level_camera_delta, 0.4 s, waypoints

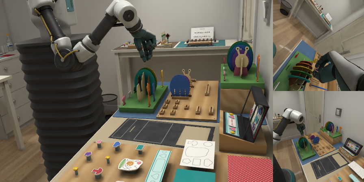R 26 211 1077, 18 98 -9, 44 0 90, 7, tips 21 33 124, 22 60 125, 5 52 121, -10 39 61, -22 38 56. Base. Camera 383, -3 31 95, 100 9 0

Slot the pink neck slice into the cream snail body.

R500500500500500500495t500500500i499500500m500489492r500499498l501499499 B500500500
